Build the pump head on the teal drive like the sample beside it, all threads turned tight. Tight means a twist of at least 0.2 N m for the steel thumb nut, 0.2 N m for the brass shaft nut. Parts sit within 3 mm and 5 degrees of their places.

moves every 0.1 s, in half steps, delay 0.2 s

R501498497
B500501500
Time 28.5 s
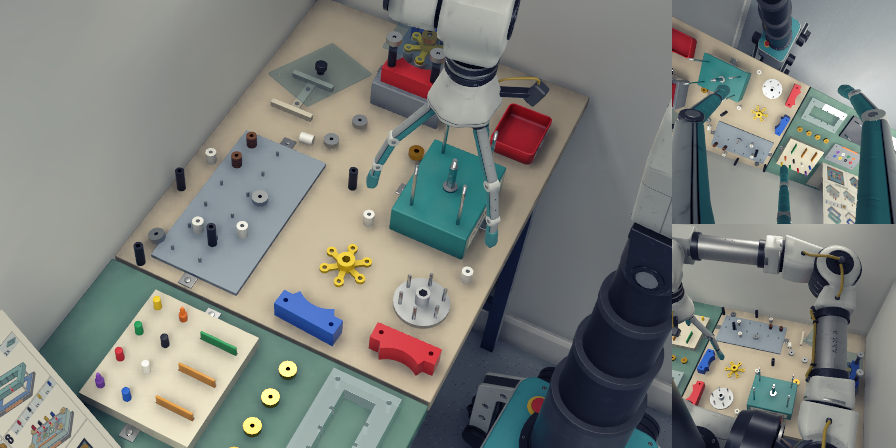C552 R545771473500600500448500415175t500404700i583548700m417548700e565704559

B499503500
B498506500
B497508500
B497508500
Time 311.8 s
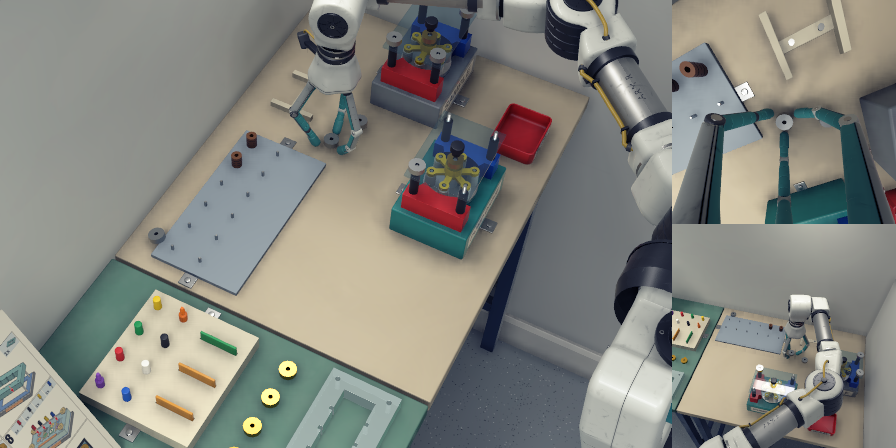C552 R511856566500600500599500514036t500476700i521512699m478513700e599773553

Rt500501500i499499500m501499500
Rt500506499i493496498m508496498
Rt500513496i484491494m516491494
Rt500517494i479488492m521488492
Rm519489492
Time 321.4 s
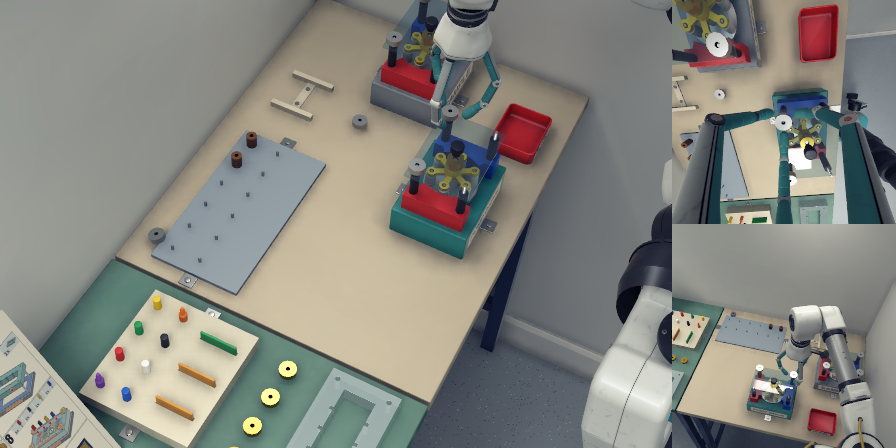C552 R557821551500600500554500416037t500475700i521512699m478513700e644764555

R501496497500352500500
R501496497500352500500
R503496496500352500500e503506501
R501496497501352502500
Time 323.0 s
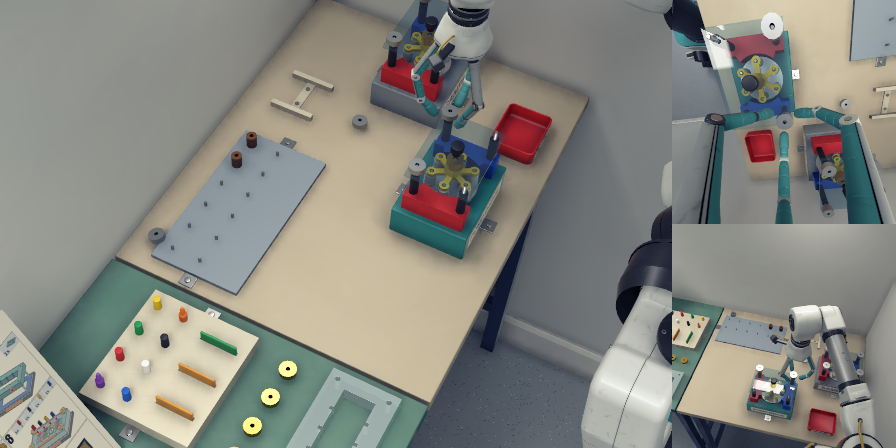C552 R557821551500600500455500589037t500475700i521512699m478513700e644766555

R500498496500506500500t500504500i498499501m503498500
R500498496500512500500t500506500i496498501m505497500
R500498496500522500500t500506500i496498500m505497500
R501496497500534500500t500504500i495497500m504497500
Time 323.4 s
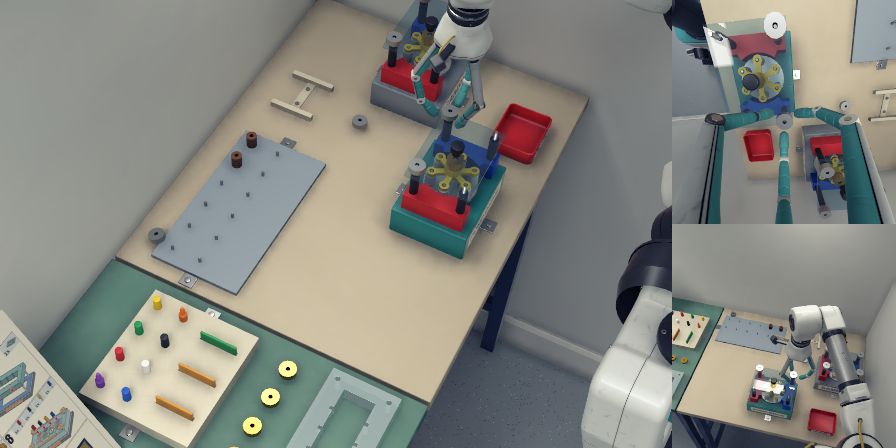C552 R557821551500600500455500589035t500476700i521512699m479512700e644766555

R501496497500568500500t500506499i492496498m507496498
R501496497500602500500t500512496i485491495m514492495e504496498
R501498497500628500500t500501500i498500500m501499500
R501498497503640501500i498501500
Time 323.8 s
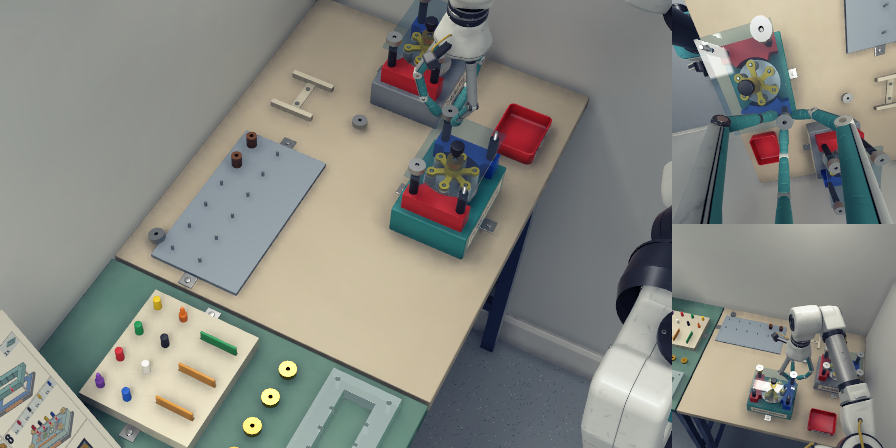C552 R557821551500600500472500596023t500483700i517509700m485509700e644766555

R501498497502644499500i497501500
R501498497500646500500i496501499e506500499
R501498497500646500500t500501499
R503498496500646500500i495501499m501498499
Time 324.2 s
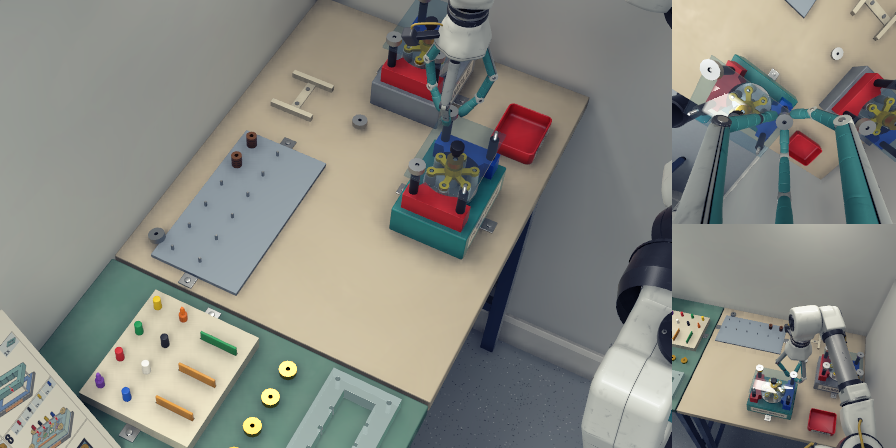C552 R557821551500600500544500590023t500482700i517508700m485510700e644766555

R503498496500646500500
R501498497500646500500i495501499m501498499e504496498
R501498497502646499500i494502499
R500496496502646499500
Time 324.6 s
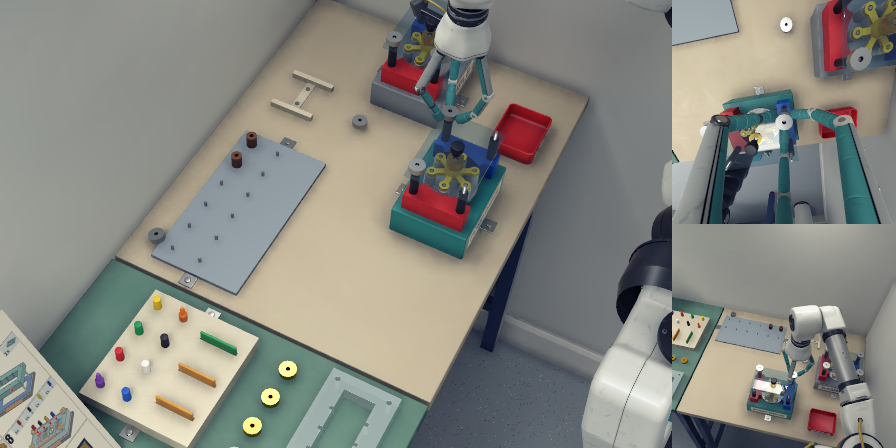C552 R557821551500600500596500529023t500482700i517508700m485509700e644766555

R502498495500646500500t500502500
R501498497500646500500i496499499m502498500e506500499
R501498497500646500500t500503500i496498499
R501496497500646500500t500503499
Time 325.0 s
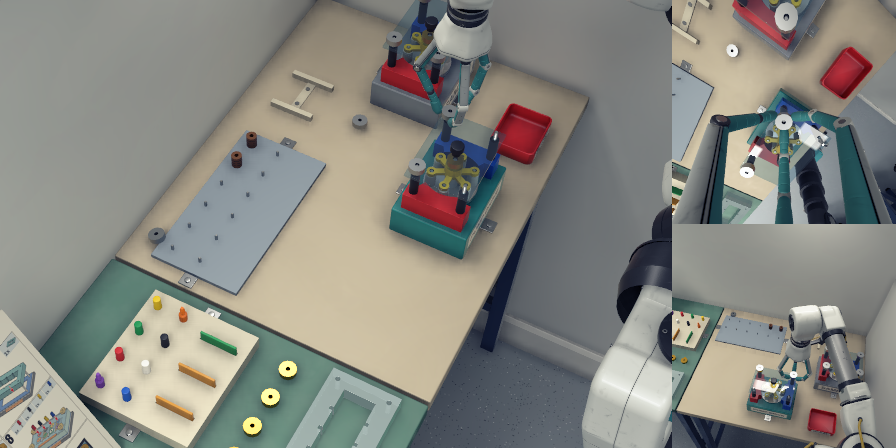C552 R557821551500600500591500460023t500482700i514511700m485509699e644765555

R501498497500646500500i497498499m502497499e504496498
R501498497500646500500t500503499i498497499
R501498497500646500500t500504499m503497499
R501498497500646500500i498496499
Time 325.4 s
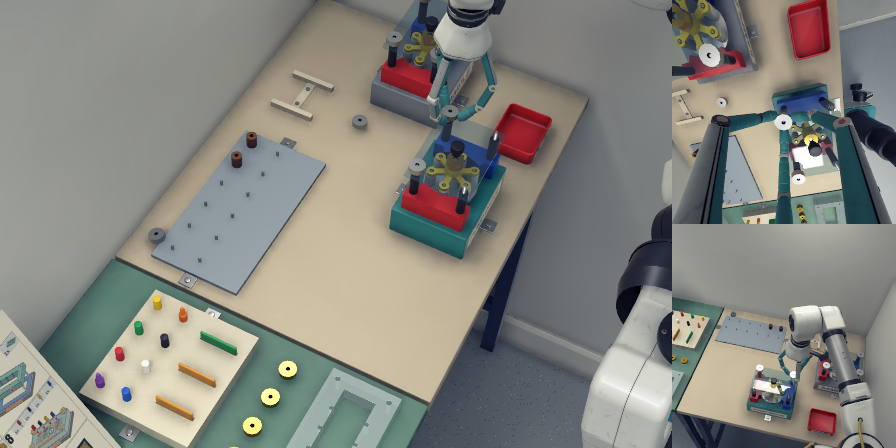C552 R557821551500600500523500403022t500482700i513511700m485509700e645764555

R501498497500646500500m503496499e502498499
R501498497500646500500
R501498497500646500500
R503498496500638500500i498496499
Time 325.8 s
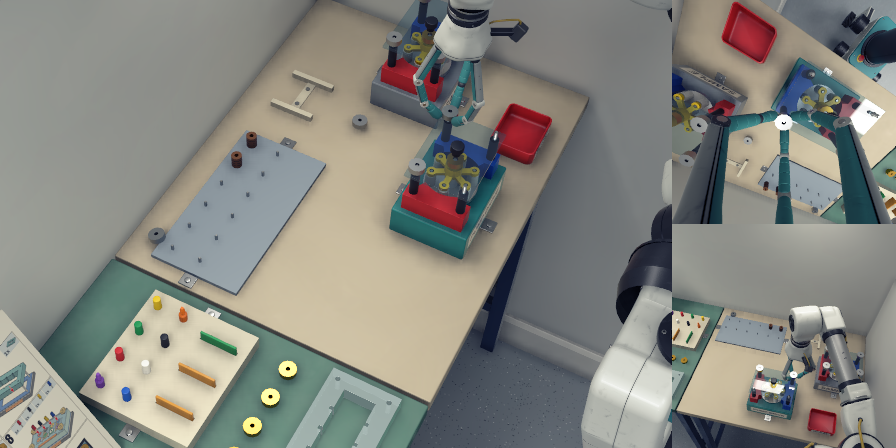C552 R557821551500600500454500411022t500482700i514510700m485510700e645764555

R503498496500602500500t500504499
Rm503495499
Ri498495498m503495498
hold
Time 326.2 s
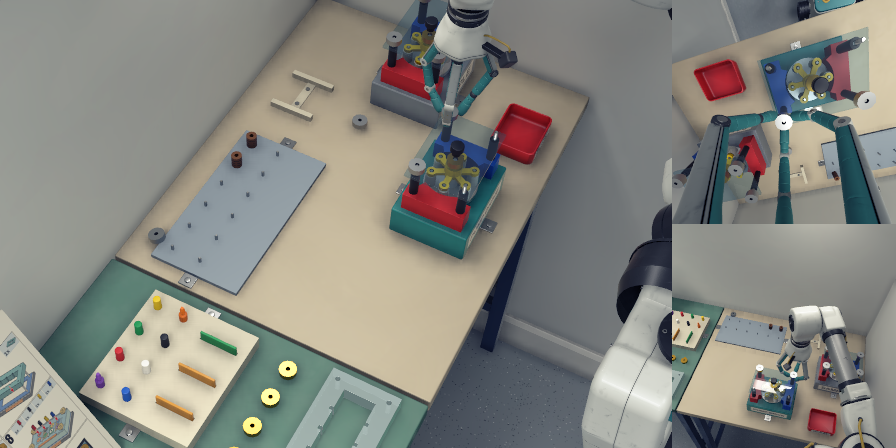C552 R557821551500600500403500477022t500483700i514510700m485510700e645763555

hold
Rt500504499m503494499
R503496496500496500500t500498499i504498499m497498499
R503496496500490500500t500494499i507500499m494499499e504496498
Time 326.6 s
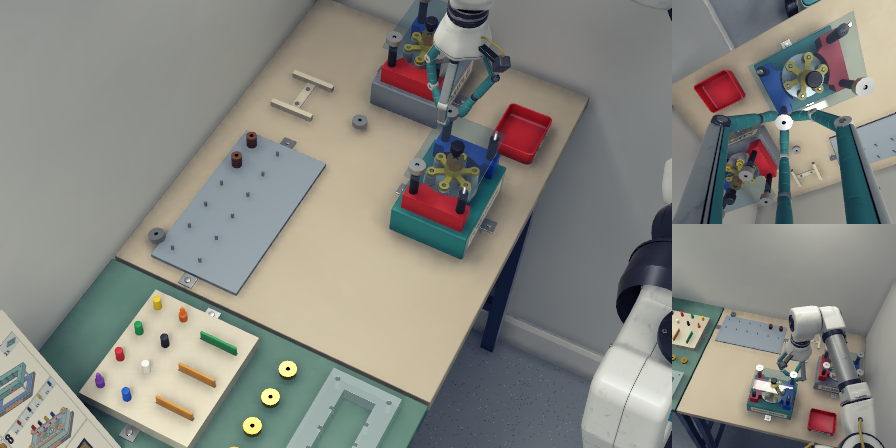C552 R557821551500600500401500487022t500483700i515509699m485509699e645764555

R503496496500464500500t500493499i507501499m494500499e499496498
R500496496500424500500t500495500i504503501m496502500
R498496496500386500500t500498501i501503501m498503501
R501498497500366500500m500503501
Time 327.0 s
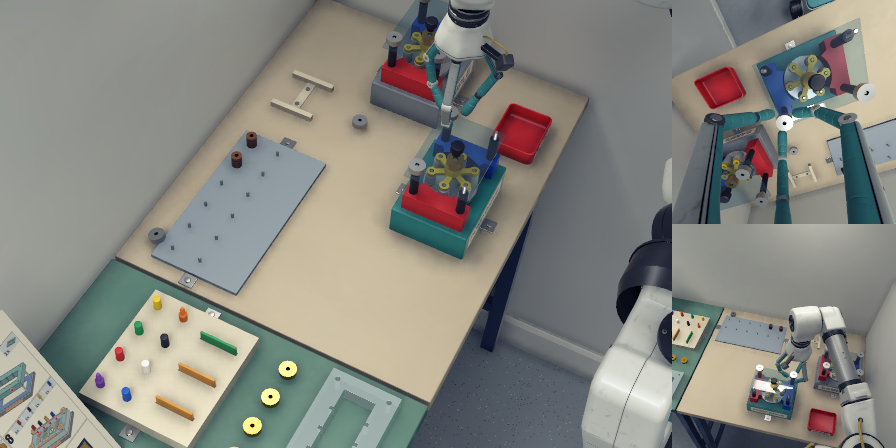C552 R557821551500600500403500476034t500476699i522509698m479509698e645763555

R501498497500358500500e503506501
R501498497500354500500
R500496496500354500500
R500496496500352500500e500502500
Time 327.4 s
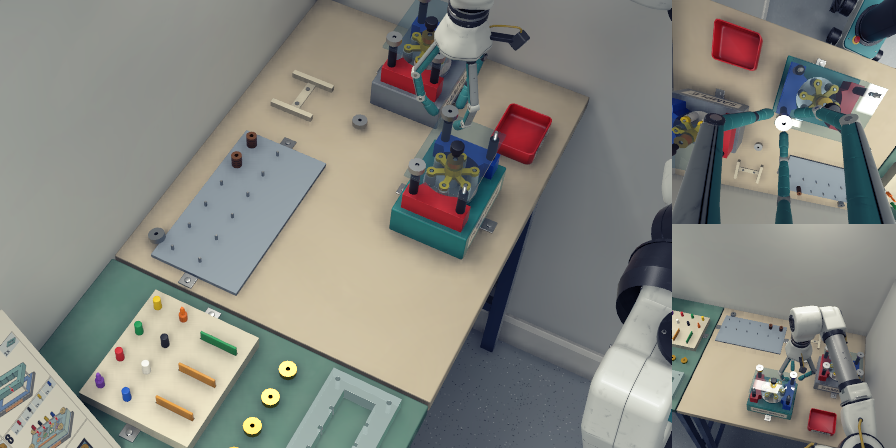C552 R557821551500600500443500418037t500475700i522512699m479512699e645764555

R501498497501354502500
R501498497501354502500
R501498497501354502500
R501498497502352499500e503506501
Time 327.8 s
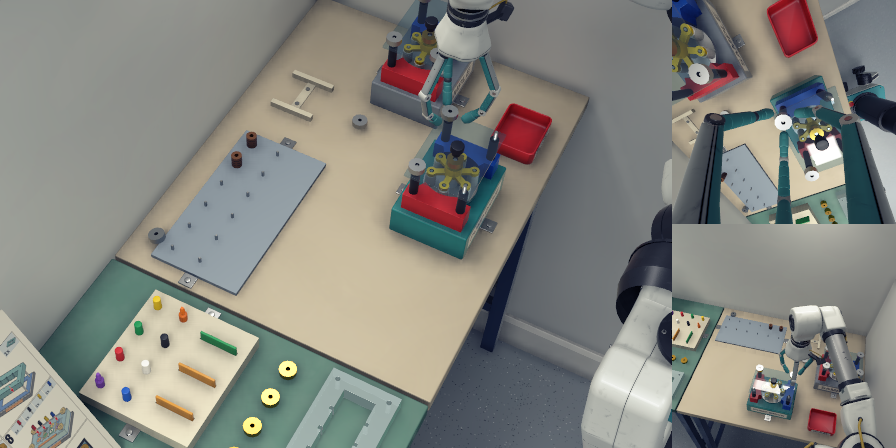C552 R557821551500600499512499401037t500475700i522512699m479512699e644764555

R501498497502352499500
R501496497500354500500
R500496496500354500500e504502500
R501498497500354500500
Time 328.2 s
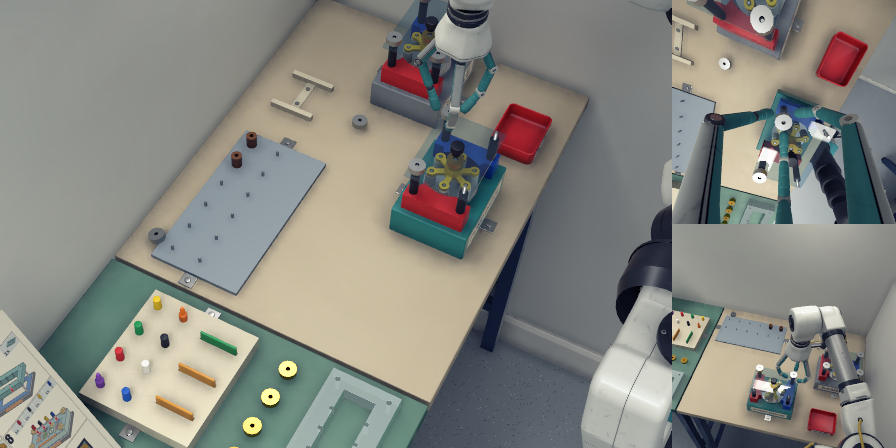C552 R557821551500600500581500441037t500475700i522512699m479512699e644765555

R501496497500354500500
R501498497500354500500
R501498497500352500500
R501498497500352500500e504504500
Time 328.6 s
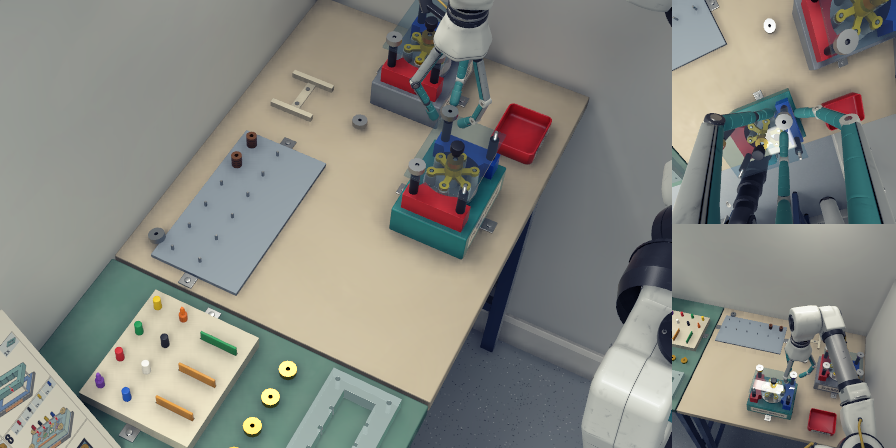C552 R557821551500600500596500529037t500475700i522512699m479512699e644765555

R501496497500352500500
R500496496500354500500
R500498496500354500500
R501498497500354500500e504506500
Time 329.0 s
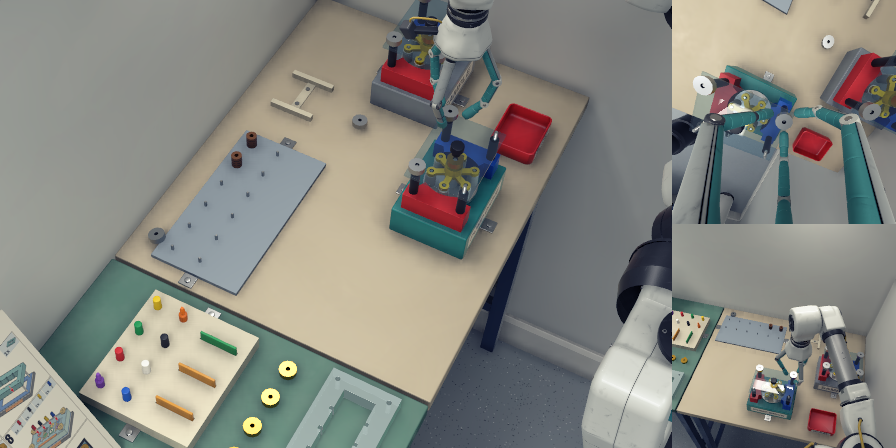C552 R557821551500600500544500590037t500475700i522512699m479512699e644766555

R501498497500378500500
R501496497500422500500
R500496496500462500500
hold
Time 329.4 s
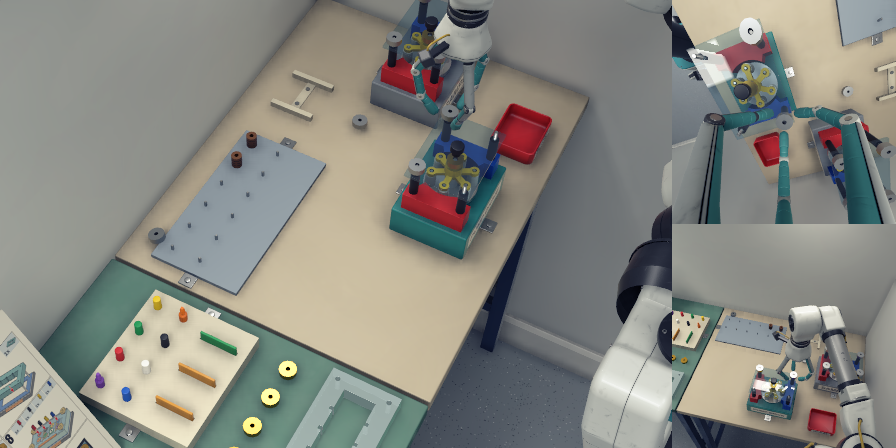C552 R557821551500600500470500595037t500475700i522512699m479512699e644766555

hold
R501498497
hold
Rt500503500i498500500m502499500
R501498497500506500500t500505500i496499500m504498500
R501496497500512500500t500505500m504498500
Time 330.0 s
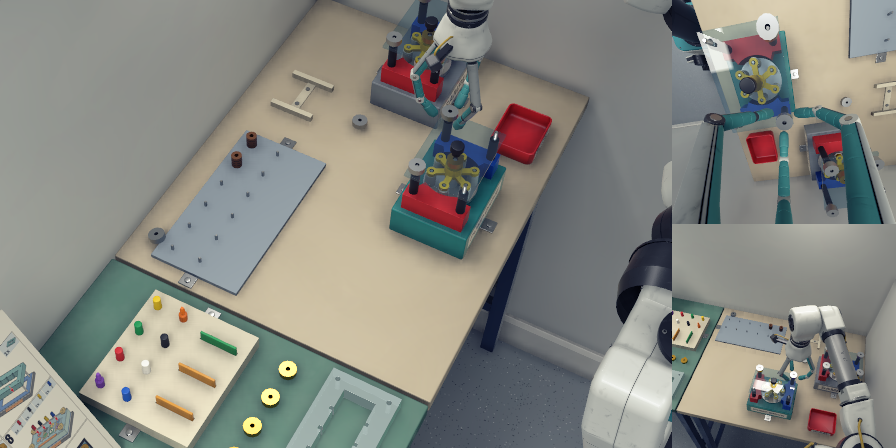C552 R557821551500600500460500592037t500475700i522512699m479512699e644766555

R501496497500522500500t500505500i497498500m504498500
R501496497500536500500i497498500m503498500
R500498496500572500500i497498501
R500498496500610500500t500505498i496497498m505497498e508496498
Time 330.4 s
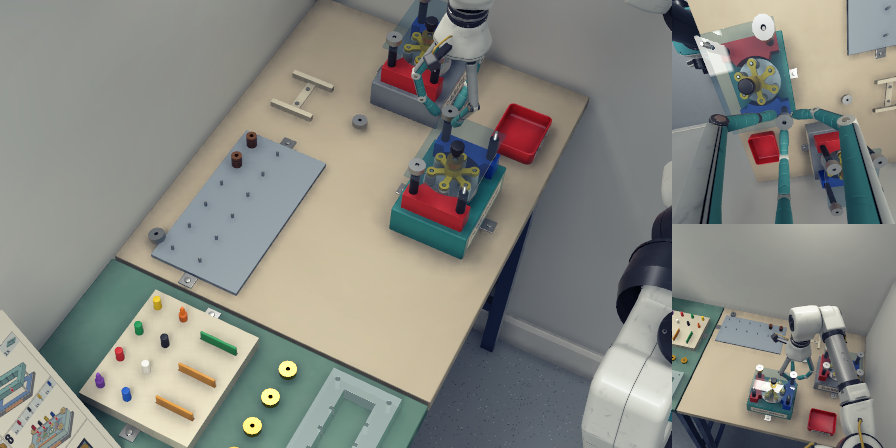C552 R557821551500600500466500594027t500481700i518511699m483510699e644766555

R501498497500638500500t500512496i487493495m514491495
R501496497501650502500t500515495i483491493m518488492
R501496497500654500500t500515495i482491493m518487492
R499496498500656500500i481491493m518488492e506498499
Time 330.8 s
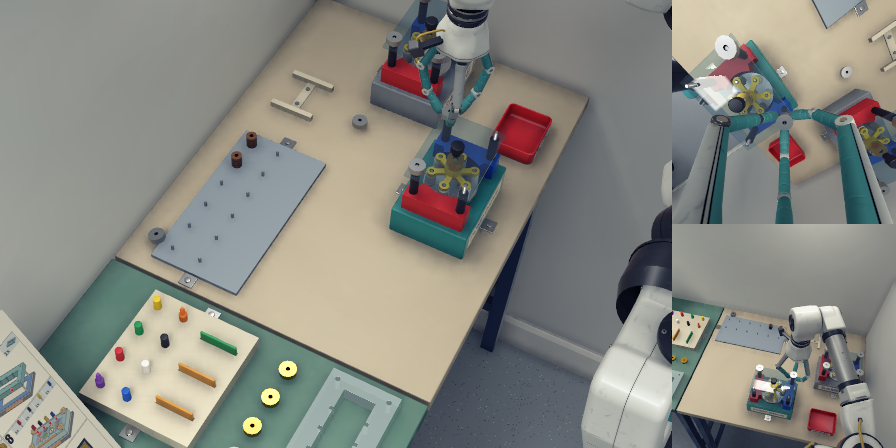C552 R557821551500600500506500600022t500483699i516509699m485510699e644766555

R499496498500656500500t500517494i479490492m520487491
R501496497502656499500
R501496497502658499500i478489491m522487491
R501496497502658499500t500517494e502498499
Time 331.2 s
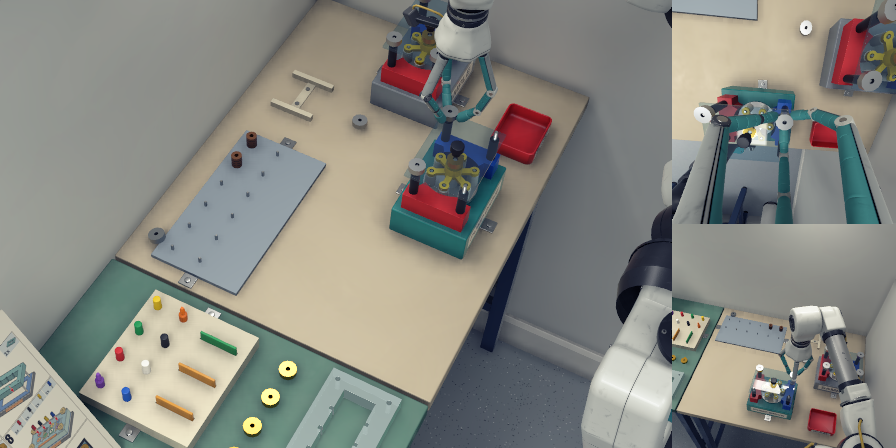C552 R557821551500600499586500552020t500484699i515508698m486508699e644765555

R502496499500658500500
R504496498500656500500
R504496498500656500500e504496498
R503496496500656500500
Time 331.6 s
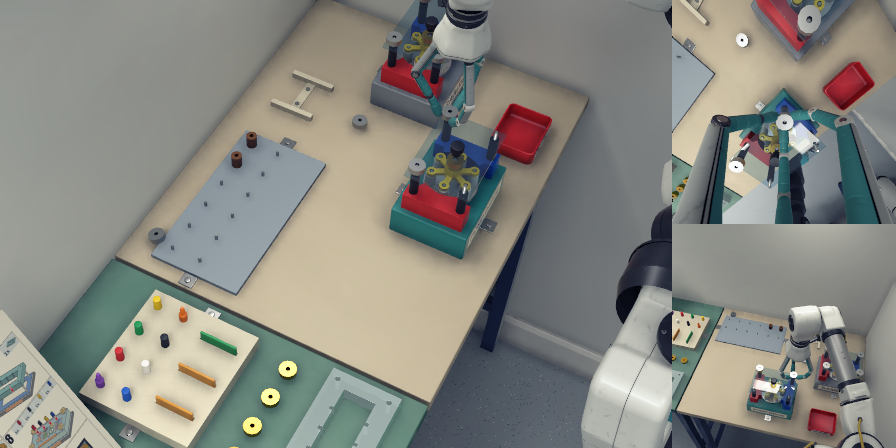C552 R557821551500600500594500467020t500485699i515508698m486508699e644765555

R503496496500658500500
R503496496500658500500
R503496496500658500500e504494498
R502496495500656500500
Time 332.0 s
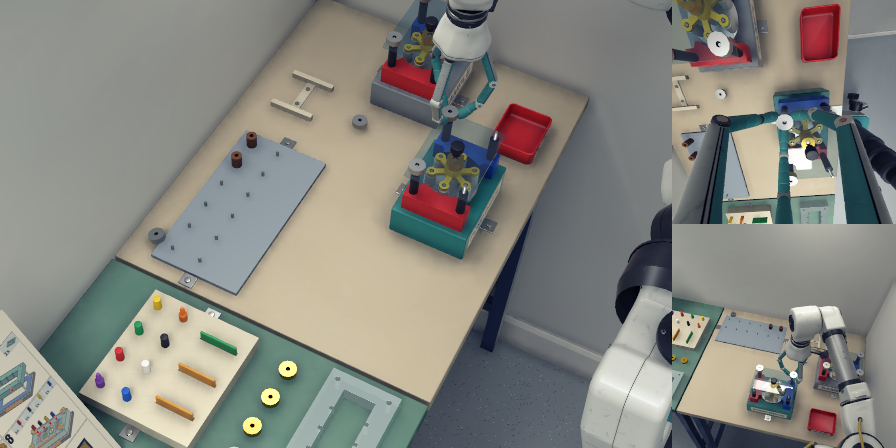C552 R557822551500600500535500406020t500485699i515508698m486508699e645764555

R502496495500656500500
R502496495500656500500
R502496495500656500500e502498499
R502496495500648500500
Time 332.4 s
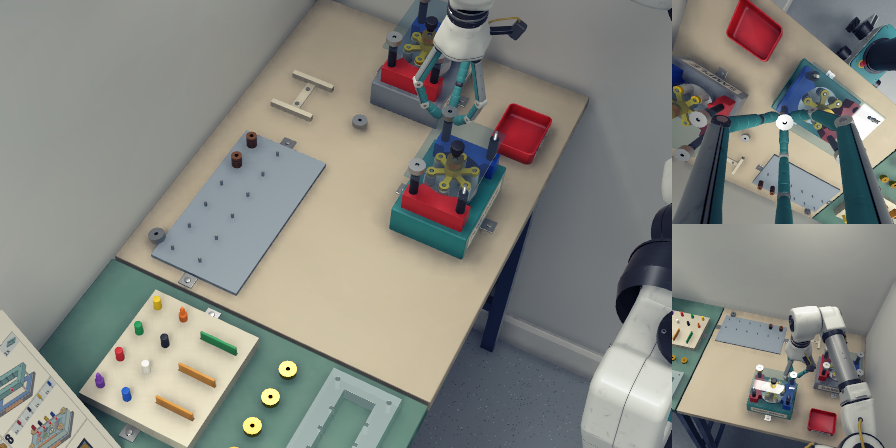C552 R557822552500600500451500413020t500485698i515508698m486508699e645764555

R502496495500608500500
R502496495498562501500
hold
hold
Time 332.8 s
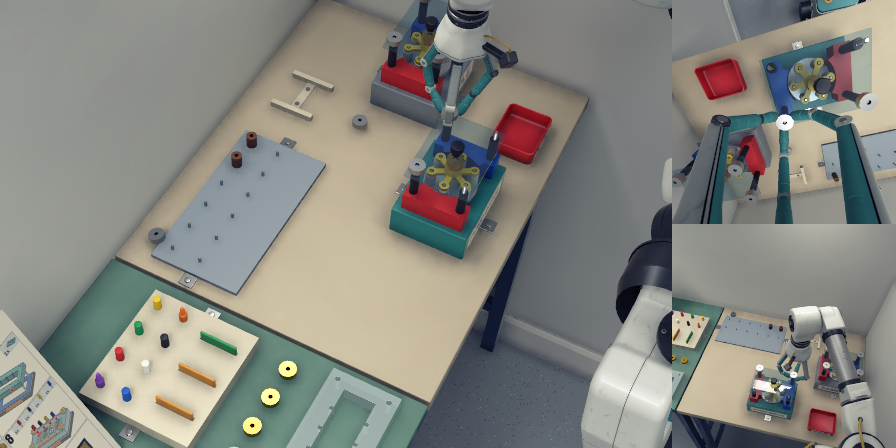C552 R557822552500600501405500469020t500485698i515508698m486508699e645763555

hold
R499496494
hold
R499496494500496500500t500508497i489495496m512493496
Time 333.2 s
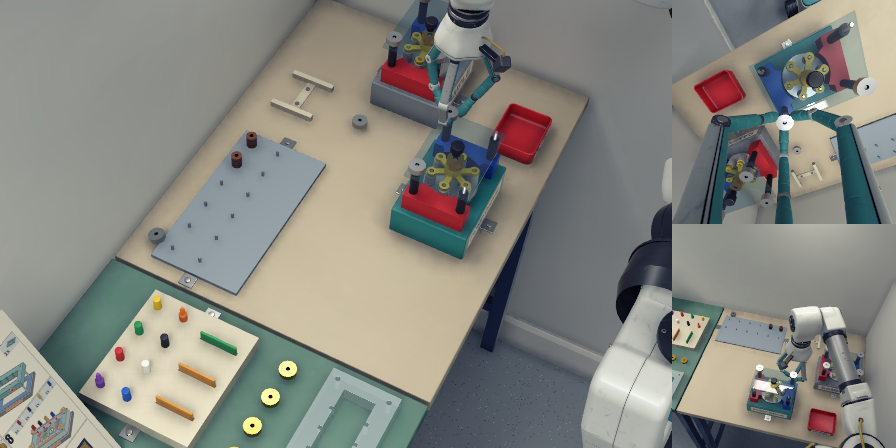C552 R557822552500600500401500487020t500485698i515509698m486508699e645763555

R499496494500490500500t500501500i500500501m501500500
R500496496500464500500t500499500i501500500m499501500
R500496496500422500500t500499500i502501500m499501500
R500498496502384499500t500499499m499501499e500502500
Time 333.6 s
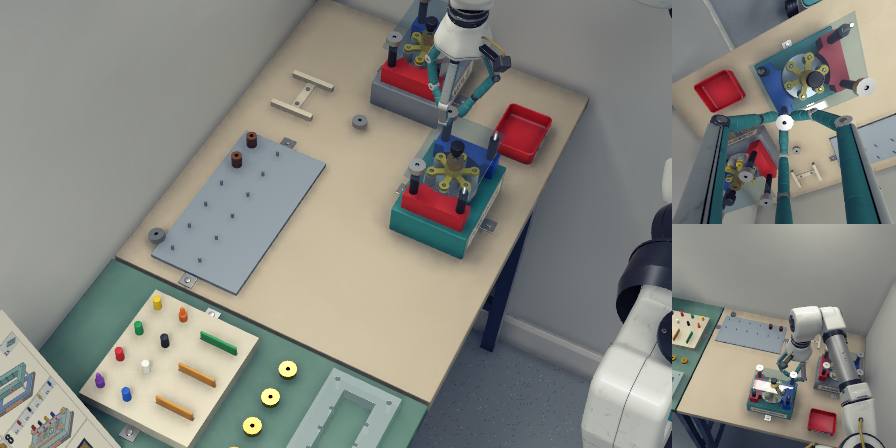C552 R557822552500600500401500486021t500484698i515509698m485508699e645763555

R501498497502364499500t500498500i503501500
R501498497500356500500t500494500i504502500m496503500
R501496497500354500500t500493501
R501498497500352500500t500496501e504504500
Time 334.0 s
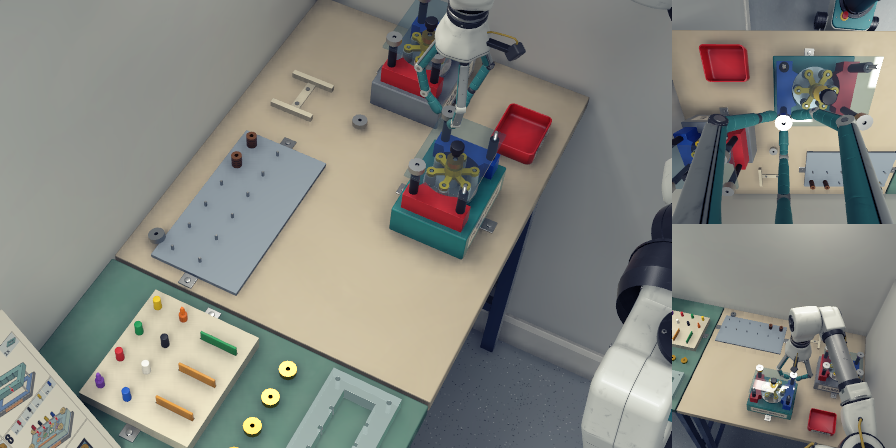C552 R557822551500600500422500438026t500481698i517510699m483509699e644763555

R501498497500352500500i501501501
R501496497500352500500
R501496497500352500500
R501498497501352502500e506502499
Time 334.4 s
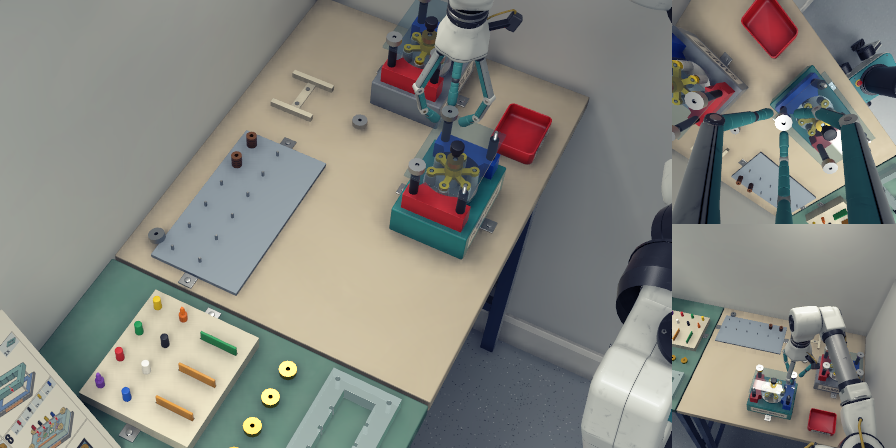C552 R557822551500600500492500400036t500475700i521512699m479512699e644764555

R501498497500352500500
R501496497500352500500
R500498496500352500500
R501498497500352500500
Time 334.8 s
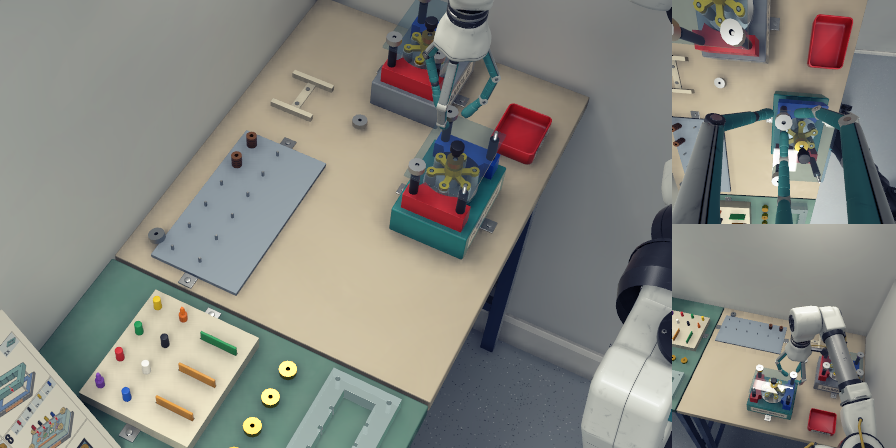C552 R557822551500600500560500420036t500475700i521512700m479512699e644764555

R501498497501352502500
R501496497501352502500e502504499
R501498497500352500500
R501496497500352500500
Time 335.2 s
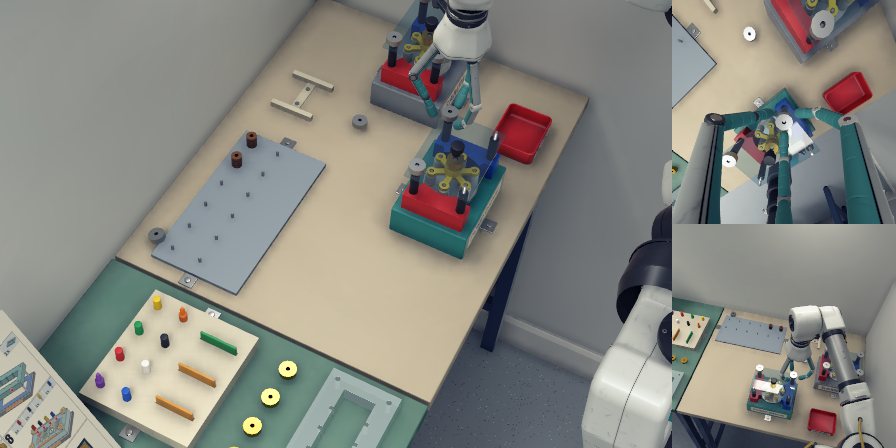C552 R557821551500600500600500501036t500475700i521512700m479512699e644765555

R501498497500352500500
R501498497500352500500e504504500
R501498497500352500500
R500496496500352500500
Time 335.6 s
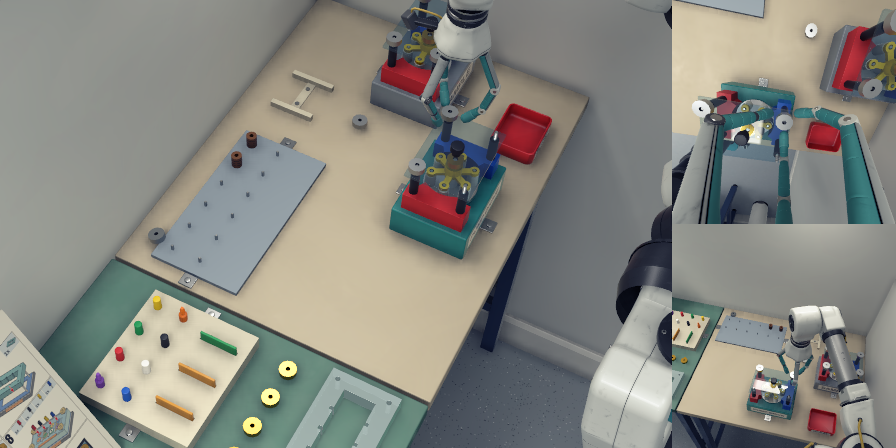C552 R557821551500600500567500575036t500475700i521512700m479512699e644766555

R500496496500352500500
R501498497500378500500
R501498497500422500500
hold
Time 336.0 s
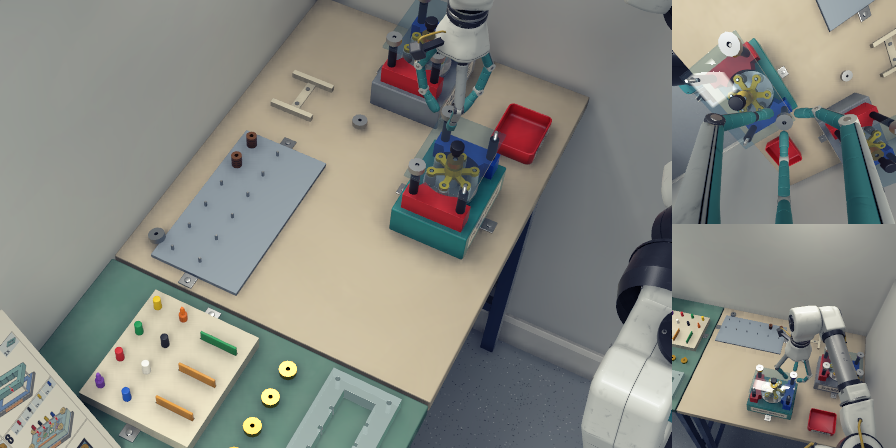C552 R557821551500600500490500600036t500475700i521512700m479512699e644766555

hold
R501498497500496500500
hold
hold
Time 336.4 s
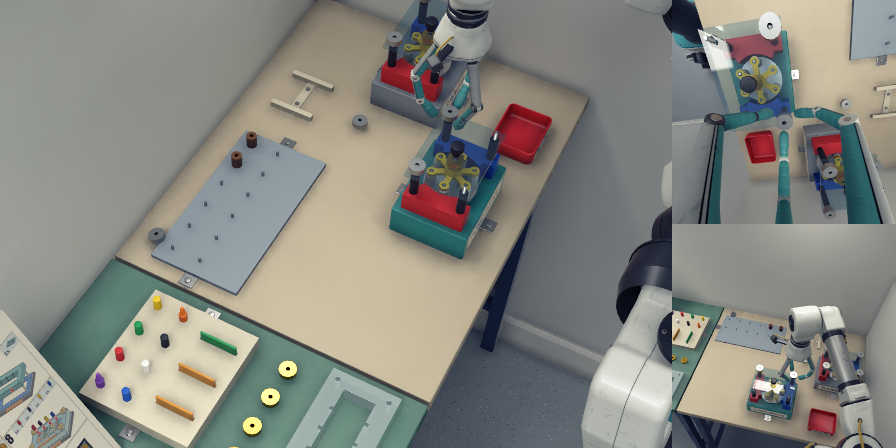C552 R557821551500600500458500591036t500475700i521512700m479512699e644767555

R500496496500506500500t500503500i497498500m501499501e506498499
R500496496500514500500t500505500i495497500m503498501e504494498
R500496496500522500500t500505500i495497500m504498500
R501496497500534500500t500505500i496498500m505497500
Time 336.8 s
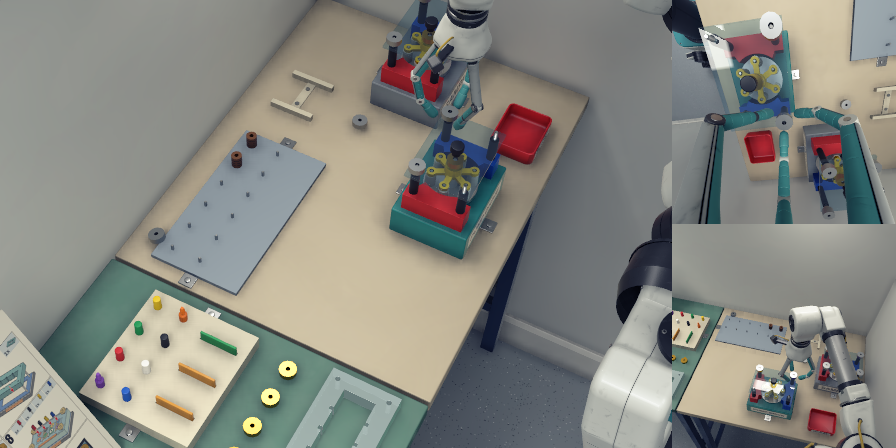C552 R557822551500600500457500591035t500476700i521512700m479512699e644767555

R501498497500568500500t500506499i493496498m507496498
R501498497500602500500t500511496i485492494m515492494
R501498497500628500500t500501500i499500500m502498500
R501498497502638499500i499500500e506498499
